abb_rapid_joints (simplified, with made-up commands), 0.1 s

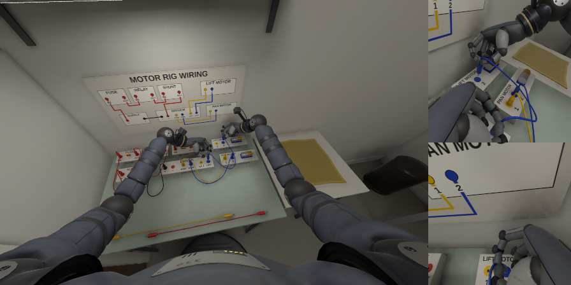R joints 35 12 -21 70 47 -66 36, 636 -71 90, -19 68 -71, 95 -5 -30, 0, tips 19 40 107, 25 50 108, 6 45 62, -10 43 56, -22 42 50. L joints 30 14 -27 75 74 -74 0, 512 8 91, -53 -55 -65, -78 61 13, 0, tips 17 -40 107, 19 -52 108, 7 -45 62, -10 -43 56, -22 -42 51. Torso joints 751. Base. Camera 126 -3 676, 62 -2 -78, -4 -100 0
T_ROB_R: MoveAbsJ [34.7,11.9,-21.4,70.4,46.6,-65.7,35.6], v10, fine, tool0;
T_ROB_R: g_MoveTo 0.0;
T_ROB_R: Set_thumb [19.1,39.8,107.3];
T_ROB_R: Set_index [24.5,50.0,107.7];
T_ROB_R: Set_middle [6.4,45.4,62.1];
T_ROB_R: Set_ring [-10.5,43.5,55.7];
T_ROB_R: Set_little [-22.2,41.9,50.5];
T_ROB_L: MoveAbsJ [30.0,13.7,-27.3,74.8,73.6,-74.3,0.3], v10, fine, tool0;
T_ROB_L: g_MoveTo 0.0;
T_ROB_L: Set_thumb [16.9,-40.2,106.6];
T_ROB_L: Set_index [19.1,-51.7,108.3];
T_ROB_L: Set_middle [6.7,-44.8,62.4];
T_ROB_L: Set_ring [-10.4,-43.2,55.7];
T_ROB_L: Set_little [-22.2,-41.7,50.5];
Set_torso [751.0];
Set_base [0.0,0.0,0.0];

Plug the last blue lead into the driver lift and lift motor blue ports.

T_ROB_R: MoveAbsJ [34.1,11.7,-21.5,70.5,46.3,-65.1,35.5], v30, fine, tool0;
T_ROB_R: Set_thumb [18.7,48.2,102.3];
T_ROB_R: Set_index [21.1,44.3,104.0];
T_ROB_R: Set_middle [6.4,45.4,62.0];
T_ROB_R: Set_ring [-10.7,43.7,55.5];
T_ROB_R: Set_little [-21.7,41.9,50.9];
T_ROB_L: MoveAbsJ [29.5,13.8,-27.4,75.2,73.5,-74.1,0.1], v20, fine, tool0;
T_ROB_L: g_MoveTo 0.5;
T_ROB_L: Set_thumb [19.8,-56.0,95.8];
T_ROB_L: Set_index [22.1,-36.6,97.2];
T_ROB_L: Set_middle [6.7,-44.8,62.3];
T_ROB_L: Set_ring [-10.6,-43.3,55.6];
T_ROB_L: Set_little [-21.8,-41.7,50.4];
